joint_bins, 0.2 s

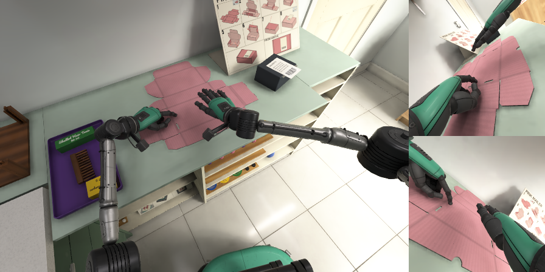R joints 82 18 -82 87 24 -62 67, 635 67 923, 33 9 -94, 91 22 34, 30, tips 56 104 74, 27 143 97, 5 153 102, -17 142 101, -40 122 85. L joints 50 34 -18 70 79 -65 -49, 661 253 890, 22 -24 -95, -64 69 -33, 0, tips 32 -78 94, 29 -111 121, 6 -40 64, -10 -37 59, -22 -38 54. Torso joints 226. Base. Camera 207 172 1464, 55 -9 -83, -21 -98 -3

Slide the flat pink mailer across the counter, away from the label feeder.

120 122 122 114 116 139 133 79 128 128 128 128 128 128 128 128 128 128 128 128 128 128 128 130 126 126 122 127 129 125 0 128 128 128 128 128 128 128 128 128 128 128 128 128 128 128 128 128 128 128
